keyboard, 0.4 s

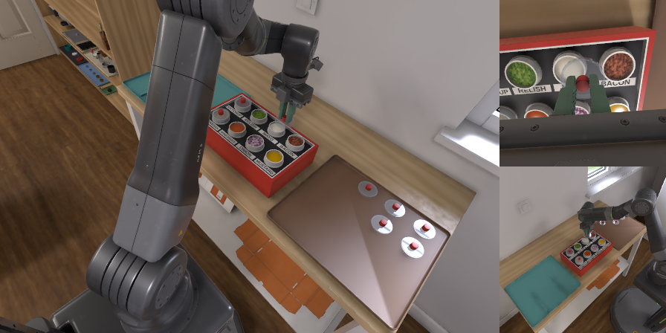R 147 535 645, 0 100 0, 69 -1 -72, 16. Base. Camera 689, 5 77 64, 100 -7 0

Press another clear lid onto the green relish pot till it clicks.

> a62 w60 x8
